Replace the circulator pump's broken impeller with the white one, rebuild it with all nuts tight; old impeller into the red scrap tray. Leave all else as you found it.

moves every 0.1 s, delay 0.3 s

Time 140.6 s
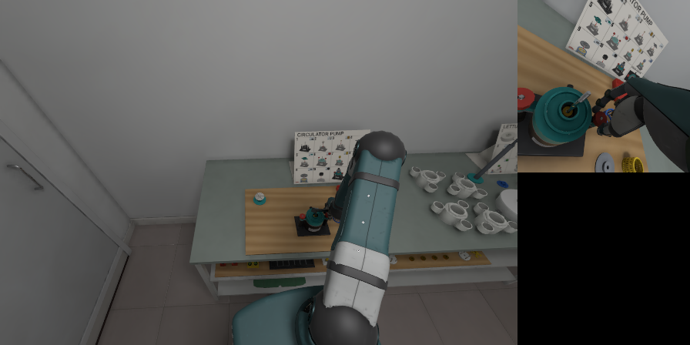C547 R581718388500600499537501593004t500532624i530558625m507544570e566580340

Rt514496499i488502499
Rt508503499i493496499
Rt503511498i499489498
Rt501515497i501485497
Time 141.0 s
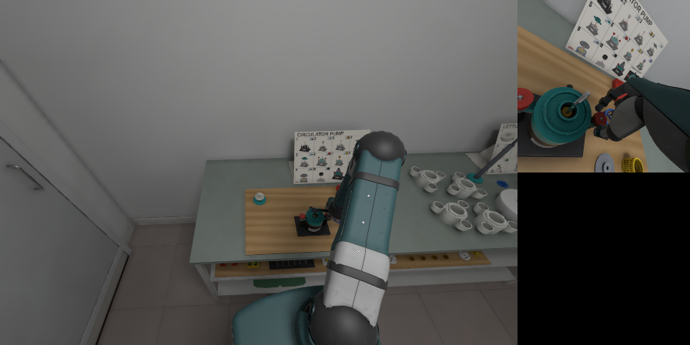C547 R581718388500600499537501593015t510526625i522567626m507544570e566580340

Rt498512498
Rt497512498i503487497
Rt496512497
Rt496513497i505487496
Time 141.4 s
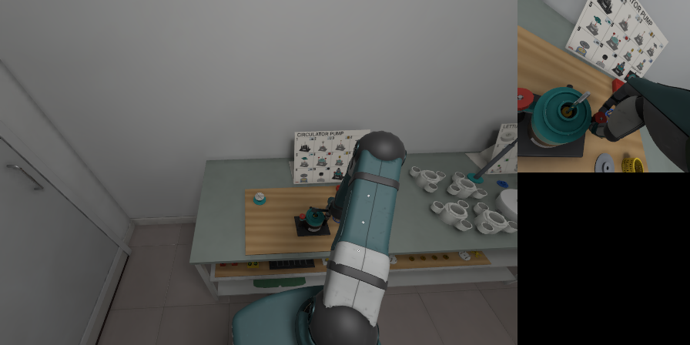C547 R581718388500600499537501593010t517529624i515564625m507544570e566580340

Rt496514497i504486496
Rt496515497i504486496
Rt497516497i502486496
Rt499517497i501486496
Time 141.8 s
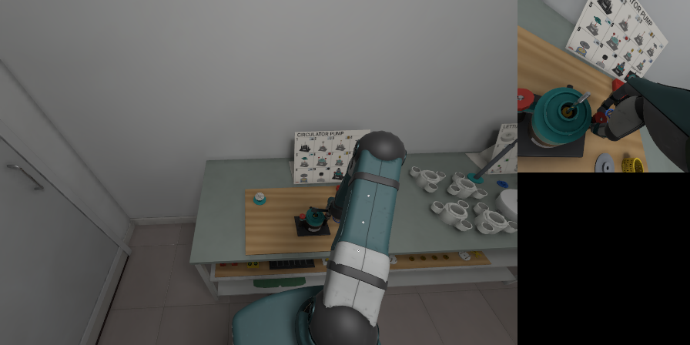C547 R581718388500600499537500593010t513529624i520563626m507544570e566580340

Ri499487496
Rt496503500i504499500
Rt495500500i505502500
Rt495499500i504504500
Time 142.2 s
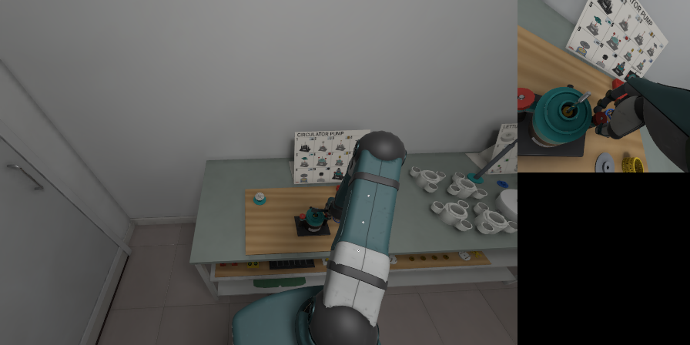C547 R581718388500600499537501593004t505532624i527558625m507544570e566580340

Rt501496499i500506500
Rt508493499i492508500
Rt515492500i486508500
Rt515494500i485505500
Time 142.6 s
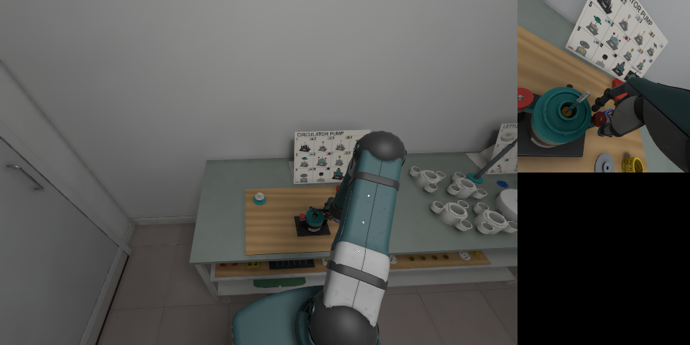C547 R581718388500600499537501593005t499532624i531560625m507544570e566580340

Rt510500500i491499500
Rt505508499i497491499
Rt501514497i501485497
Rt498513497i502486497
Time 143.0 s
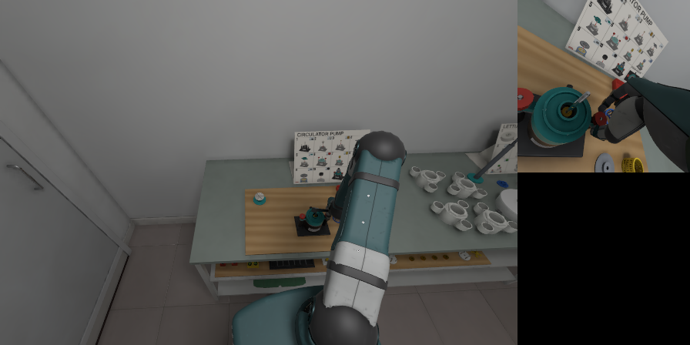C547 R581718388500600499537501593017t515524624i517568625m507544570e566580340

hold
Rt497512497i503487496
Rt497513497i504487496
Rt496514497i505486496
Rt496515497i505486496
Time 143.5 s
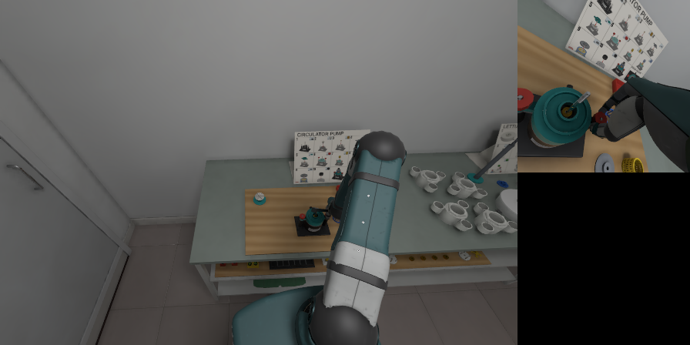C547 R581718388500600500537500593010t516528624i515563626m507544570e566580340

Rt497516497i504486496
Rt498516498i502486496
Rt500516498i500486496
Rt496504500i503498500
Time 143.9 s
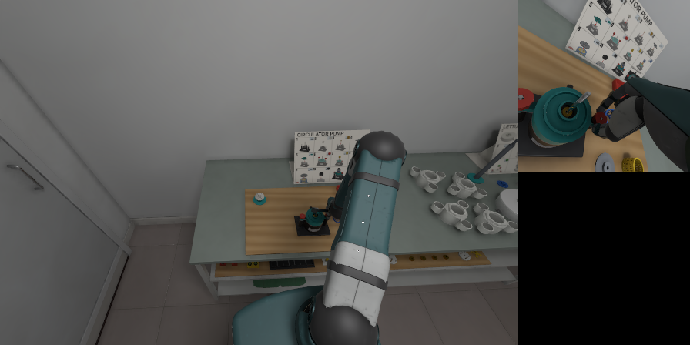C547 R581718388500600499537501593009t510529624i521562626m507544570e566580340

Rt495501499i504501500
Rt495499499i505503500
Rt498497500i502505500
Rt505494500i495507500
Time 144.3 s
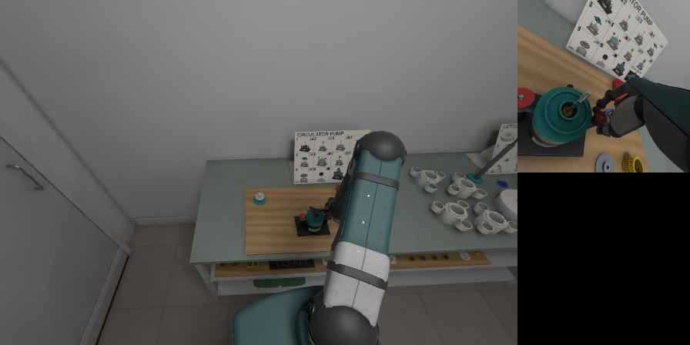C547 R581718388500600499537501593003t503533624i528557625m507544570e566580340

Rt513492500i488508500
Rt517493500i485506500
Rt513498500i489502500
Rt507505499i495494499
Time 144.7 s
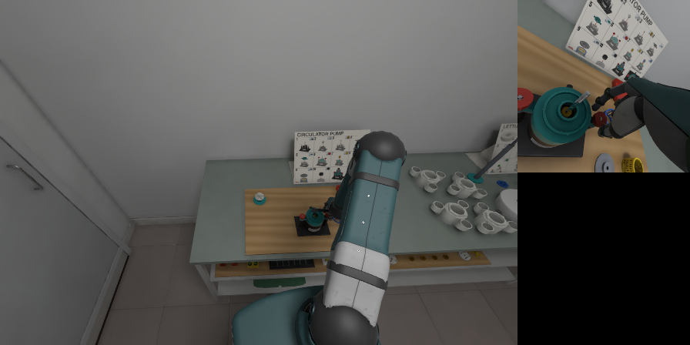C547 R581718388500600499537501593008t500530624i530562625m507544570e566580340

Rt502512498i499488498
Rt501515497i502485497
Rt498512497
Rt497512497
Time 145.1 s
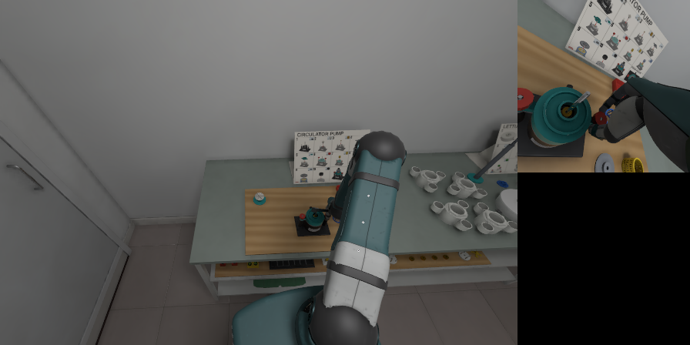C547 R581718388500600499537501593015t517526624i516566625m507544570e566580340

Rt496512497i503487496
Rt496513497i504487496
Rt496514497i505486496
Rt496516497i504486496
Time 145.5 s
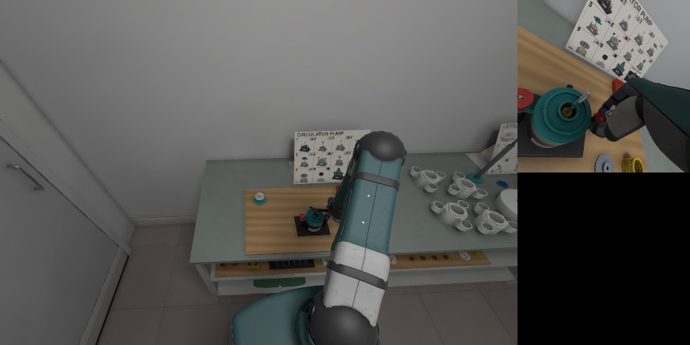C547 R581718388500600500537500593010t516529624i516564626m507544570e566580340

Rt497516497i503486496
Rt499517498i501486497
hold
Rt503510499i499492498
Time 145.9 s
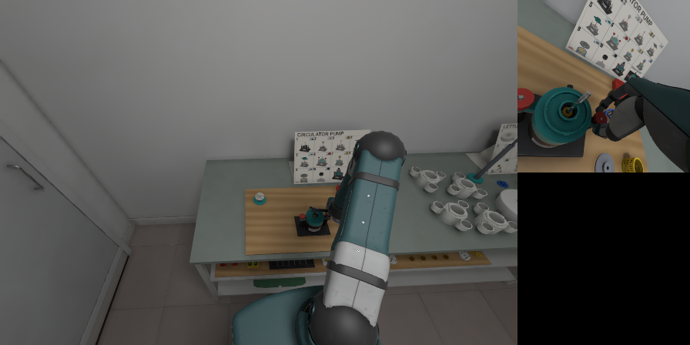C547 R581718388500600499537501593008t509530624i523561625m507544570e566580340

Rt499503499i502499499
Rt495499500i504504500
Rt496498499i503505500
Rt502495499i498508500
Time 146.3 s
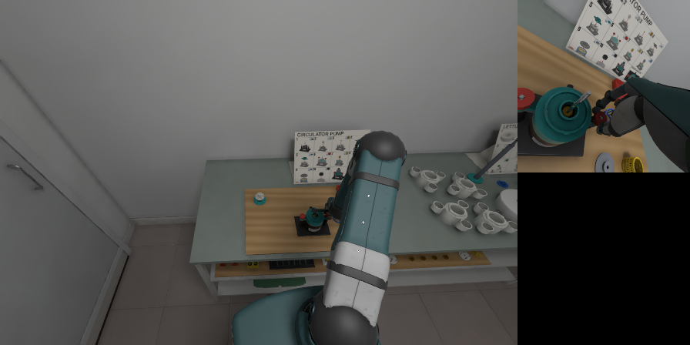C547 R581718388500600499537501593002t503533625i528556626m507544570e566580340

Rt510493500i491508500
Rt514492500i486507500
Rt499501500i501500500
Rt501501500i499501500m500500502
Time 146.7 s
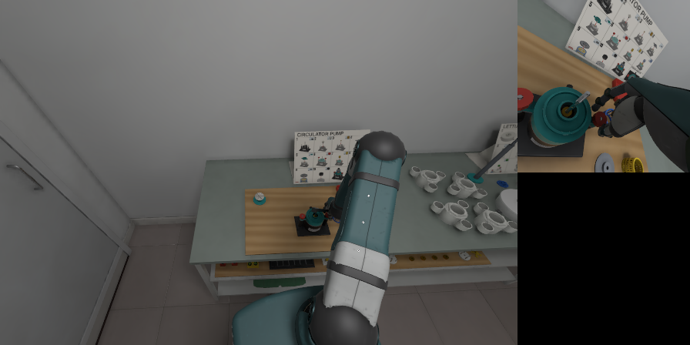C547 R581718388500600499537501593007t500531624i531561625m507544570e566580340

Rt505499500i496502500m499500504
hold
Rt506497500i494503500
R500498500i497501500m500500501
